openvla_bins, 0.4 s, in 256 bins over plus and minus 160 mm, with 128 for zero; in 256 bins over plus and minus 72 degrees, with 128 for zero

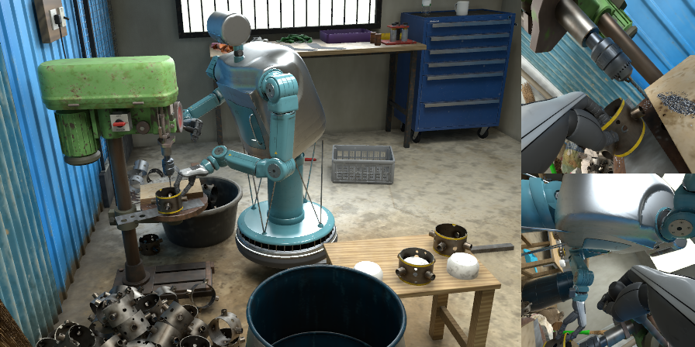R -292 -153 2201, -1 80 -60, 58 -49 -66, 0, tips 13 49 121, 21 45 124, 3 50 126. L -322 79 2013, -37 92 13, 79 24 56, 0, tips 15 -39 124, 21 -53 125, 5 -55 125. Base. Camera 897, -4 -92 -38

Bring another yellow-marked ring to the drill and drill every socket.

128 128 128 128 128 128 0 128 128 128 128 128 128 128 128 128 128 127 131 129 127 129 0 128 128 128 128 128 128 128 128 128 128 128 128
